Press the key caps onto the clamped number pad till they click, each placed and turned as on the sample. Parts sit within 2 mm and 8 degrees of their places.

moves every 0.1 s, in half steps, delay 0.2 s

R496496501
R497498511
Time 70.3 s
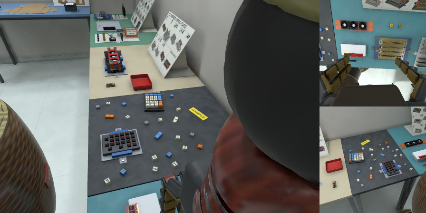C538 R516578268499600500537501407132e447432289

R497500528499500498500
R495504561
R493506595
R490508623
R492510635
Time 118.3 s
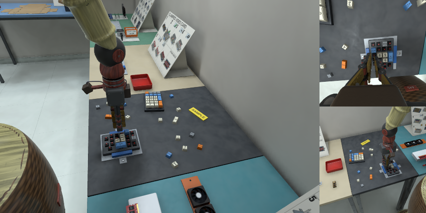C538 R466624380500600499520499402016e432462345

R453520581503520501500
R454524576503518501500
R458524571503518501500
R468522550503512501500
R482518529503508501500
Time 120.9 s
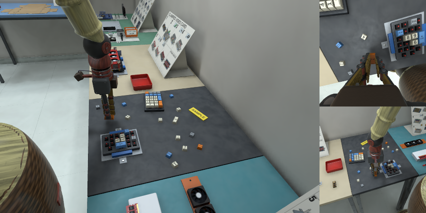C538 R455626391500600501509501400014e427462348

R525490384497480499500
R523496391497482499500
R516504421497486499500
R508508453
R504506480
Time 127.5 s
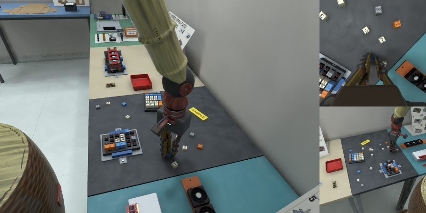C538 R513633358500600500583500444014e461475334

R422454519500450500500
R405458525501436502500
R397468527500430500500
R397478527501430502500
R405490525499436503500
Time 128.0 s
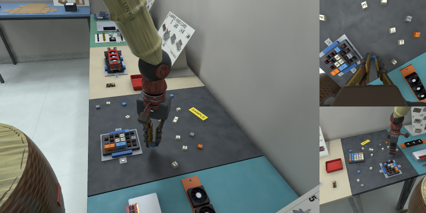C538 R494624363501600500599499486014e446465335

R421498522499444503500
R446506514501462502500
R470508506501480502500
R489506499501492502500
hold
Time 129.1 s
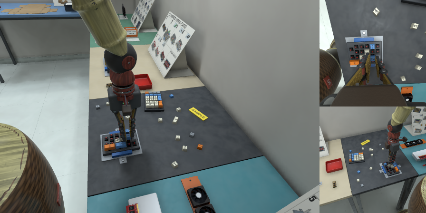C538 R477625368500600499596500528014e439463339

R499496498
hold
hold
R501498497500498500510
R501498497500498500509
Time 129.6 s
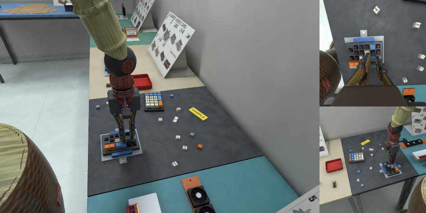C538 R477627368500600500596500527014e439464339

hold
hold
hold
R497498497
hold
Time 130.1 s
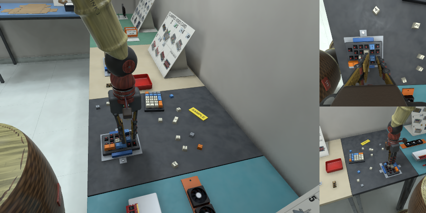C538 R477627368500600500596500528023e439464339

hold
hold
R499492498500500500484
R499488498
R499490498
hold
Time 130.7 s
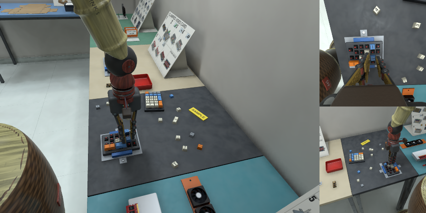C538 R477626368500600500596500527013e438463339

R499502498
R499506498
R499516498
R499522498
R499520498
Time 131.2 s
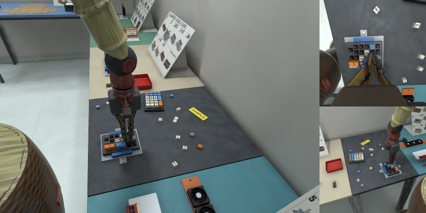C538 R477627368500600500596500527004e439464339

hold
hold
R499500498500500500525
R506484498500502500500
R534474495502508499500
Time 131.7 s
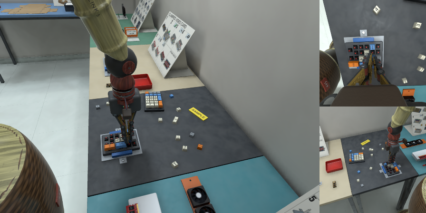C538 R477627368500600500596500528002e440464340

R565472491502514499500
R597484489500522500500
R621500490500526500500
R634512492499528498500
R632520490499530498500
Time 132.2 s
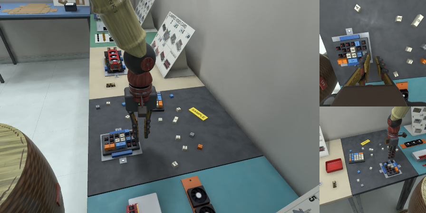C538 R496624367499600500599501514028e448466337

R628522492499530498500
R617524491499526498500
R584522493501518497500
R547520495501512497500
R518508496
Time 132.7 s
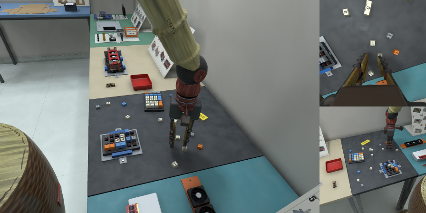C538 R526631365499600500600501491031e466479337

R504500499
hold
R497498499499500498500
hold
hold
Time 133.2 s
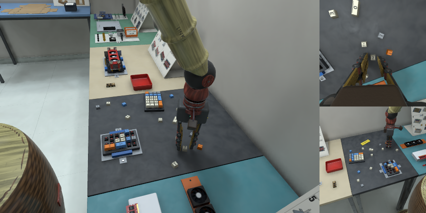C538 R528632365500600500599500489031e467481338

hold
R499506498500500500479
R499512498
R499512498
hold
hold
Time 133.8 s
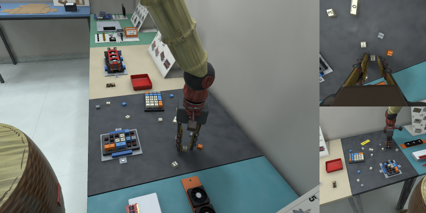C538 R528634365500600500599500489031e468483338

hold
hold
hold
R499490498
R493482498500502500500
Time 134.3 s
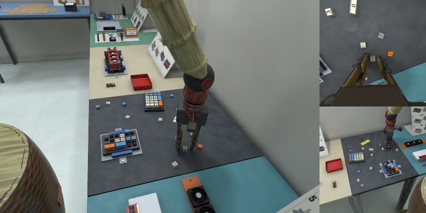C538 R528634365500600500599500489029e468483338

R475470502500512500500
R447462507500528500500
R414460514502548499500
R386464519502564499500
R370472522501574502500
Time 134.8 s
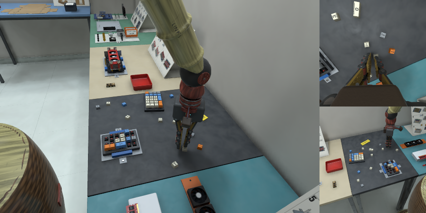C538 R522629367500600500597500476010e460475338

R366476523501578502500
R365484524501578502500
R368488520501576502500
R378494519501570504500
R396498515501562504500
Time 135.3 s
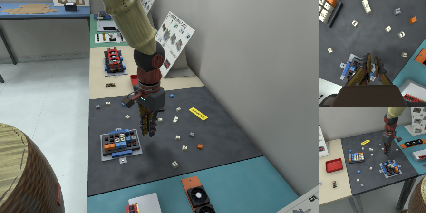C538 R489623373501600500562499422010e441464340

R430504511503542503500
R462508506501522502500
R485506501501508502500
hold
hold
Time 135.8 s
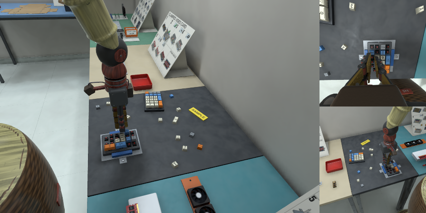C538 R470624376501600499528499404010e434462342

hold
hold
R500494519500486500521
R501492542500466500500
R505498572500442500500
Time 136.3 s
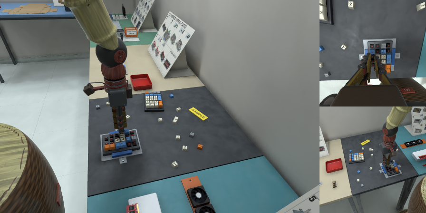C538 R470624376500600500528500404010e433462343

R504510589500426500500
R503522600500418500500
R503532594500422500500
R503532566503442501500
R499528536503466501500
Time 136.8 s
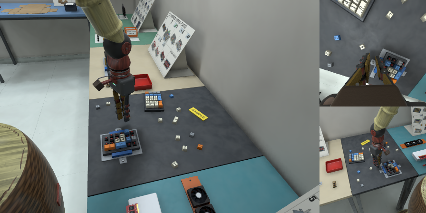C538 R471627397500600499576499435024e436470356

R499514511
hold
R499496498
R499496498502500499500
hold
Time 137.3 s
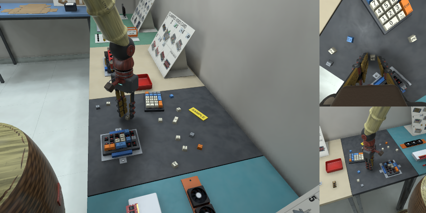C538 R471632404500600499588500452031e437473360

hold
R497506499500500500479
R497512499
R497510499
hold
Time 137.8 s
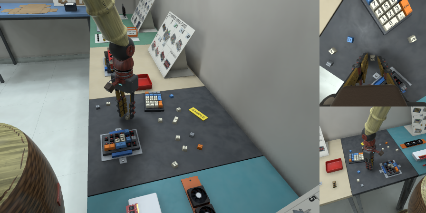C538 R471633404500600500588500452031e438474361

hold
R499496496
hold
hold
R498490494500508500495
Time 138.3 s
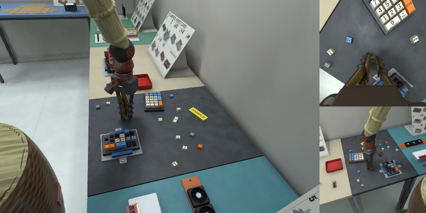C538 R471634404500600500588500452014e438475361

R498484488500524500500
R496472474502552499500
R491464461500580500500
R489462453500598500500
R491466453500606500500
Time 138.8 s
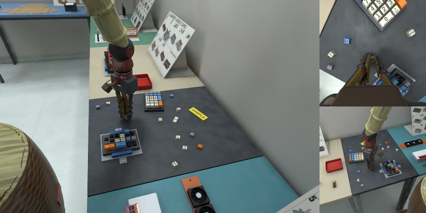C538 R471631401500600500573500432014e436471357

R491474453500606500500
R491476453501606502500
R490482451501606502500
R490484451500608500500
R488490451498606501500
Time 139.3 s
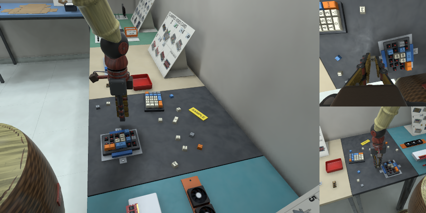C538 R468624389500600500490500400014e433464348

R488494451500606500500
R489498453500604500500
R490502457500596500500
R494502468500570500500
R496504480500540500500
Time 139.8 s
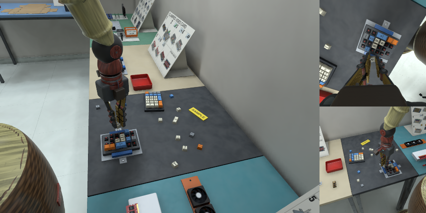C538 R466623378500600500414500448014e431461342

R499502492500518500500
R499500496
hold
hold
hold
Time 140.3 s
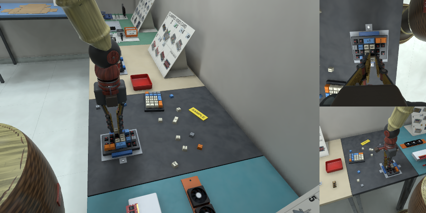C538 R465624375500600500404500473014e431461341

R499506496
R501514496
R501512496
hold
hold
hold
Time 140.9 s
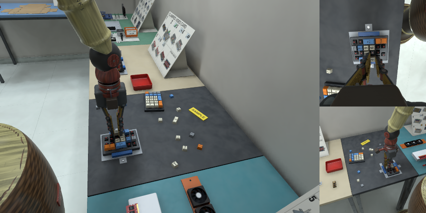C538 R465627374500600500404500473014e433463342

hold
R499498498500498500510
R497498499500498500509
R497496497500500500500
hold
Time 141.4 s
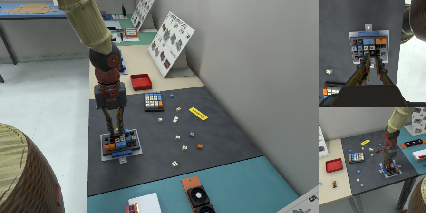C538 R465627374500600500404500472014e433463342

R499496498
hold
hold
hold
hold
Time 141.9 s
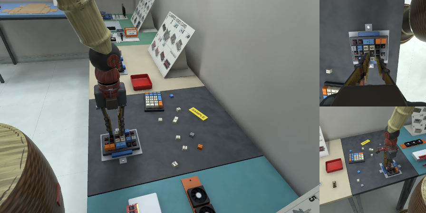C538 R465627374500600500404500472023e433463342

R499492498500500500484
R499488498
hold
R499496498
R499502498
R499506498
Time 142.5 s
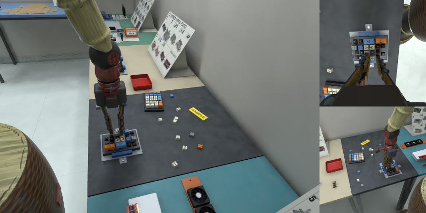C538 R465625374500600500404500472014e432462342

R499516498
R499522498
R499518496
R499518496
hold
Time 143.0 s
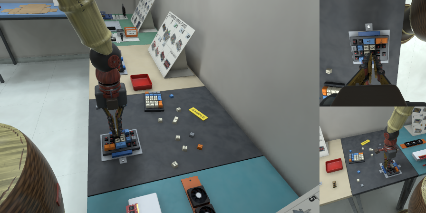C538 R465627374500600500404500472004e433464343

hold
R497500499500500500525
R493484504
R482476523502496499500
R466474543502494499500
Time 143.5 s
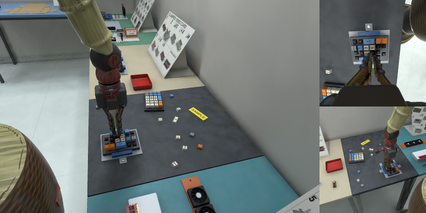C538 R465627375500600499404500473004e433463343

R448486566500492500500
R440498585500492500500
R436508595501490502500
R436512599503490501500
R435516595503490501500
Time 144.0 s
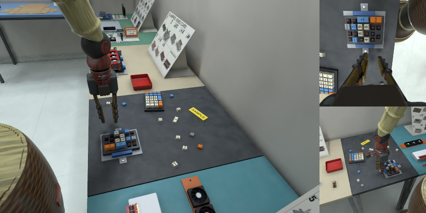C538 R453625393501600499406500466031e425463351

R434518593503490501500
R440518585503492501500
R449518574503492501500
R466516549
R482514527
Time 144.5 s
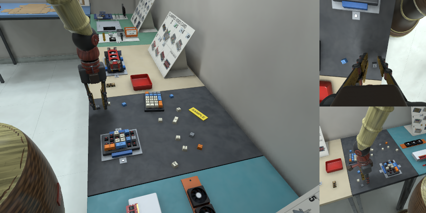C538 R438630416501600499409501459031e418470366

R494506508
hold
hold
hold
hold
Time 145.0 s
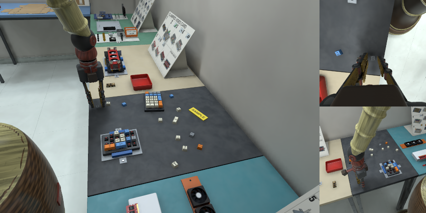C538 R436632419500600500409500458031e417472369

R499506498500498500479
R499512498
R499510496
hold
hold
hold
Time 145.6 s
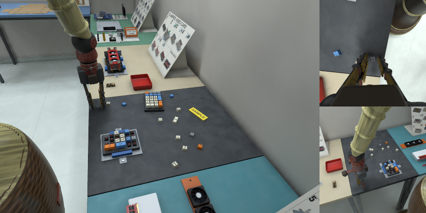C538 R436634419500600500410500457031e418474370

hold
R499496498
R501492497500496500500
R506482492500490500495
R518460477500464500500
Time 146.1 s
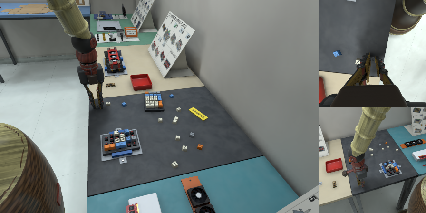C538 R436634419500600500410500457014e418473370

R534440462500436500500
R547438451500412500500
R551452443498400501500
R553468443497396499500
R553478445499394498500
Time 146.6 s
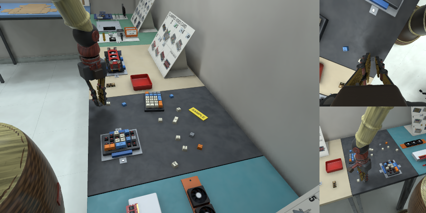C538 R443624411500600501441500419014e420465358

R553486443497394499500
R555492442497394499500
R555496442499394498500
R555500442499394498500
R555502442499394496500
